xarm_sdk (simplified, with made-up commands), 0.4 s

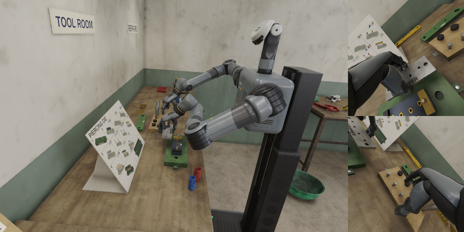R 520 -360 111, -1 0 -100, 88 48 -1, 53, tips 17 0 123, 28 94 125, 6 44 75, -13 40 67. L 492 -90 100, 1 -2 -100, -100 -6 0, 49, tips 16 -14 124, 27 -79 125, 6 -80 125, -13 -42 57. Base. Camera 385 976 633, 7 -92 -38, -99 -10 6
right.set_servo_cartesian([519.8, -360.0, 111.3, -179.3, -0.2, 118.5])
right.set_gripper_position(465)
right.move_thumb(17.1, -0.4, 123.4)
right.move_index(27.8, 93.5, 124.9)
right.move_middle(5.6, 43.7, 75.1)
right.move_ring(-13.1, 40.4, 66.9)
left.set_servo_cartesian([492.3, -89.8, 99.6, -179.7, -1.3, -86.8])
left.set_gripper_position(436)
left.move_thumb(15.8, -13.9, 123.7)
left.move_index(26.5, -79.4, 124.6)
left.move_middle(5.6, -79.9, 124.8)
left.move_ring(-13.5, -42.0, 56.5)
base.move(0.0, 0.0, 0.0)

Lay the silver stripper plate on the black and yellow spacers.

right.set_servo_cartesian([518.8, -359.4, 112.0, -179.3, -0.1, 118.5])
right.set_gripper_position(462)
right.move_thumb(17.0, -0.3, 123.4)
right.move_index(27.7, 93.5, 124.9)
right.move_middle(5.6, 44.4, 74.6)
right.move_ring(-13.1, 40.5, 66.9)
left.set_servo_cartesian([435.1, -40.6, 100.7, -180.0, -0.4, -86.4])
left.set_gripper_position(308)
left.move_thumb(21.3, -58.4, 108.5)
left.move_index(24.5, -55.5, 119.4)
left.move_middle(5.6, -55.8, 117.2)
left.move_ring(-13.4, -42.1, 56.4)
